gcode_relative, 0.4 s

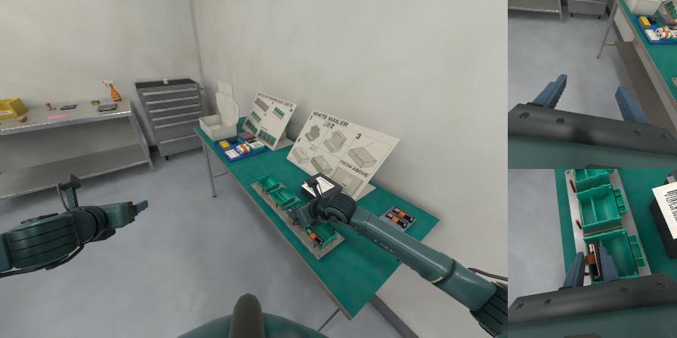R 519 -164 53, 58 32 -75, 49 -87 0, 25. L 433 335 192, 80 16 -58, 19 -98 -1, 83. Base. Camera 117 -3 545, 81 -2 -59, -3 -100 0

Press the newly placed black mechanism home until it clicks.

T1 G91 G1 X0.2 Y-0.1 Z-5.8 A0.0 B0.0 C0.0 S36.4
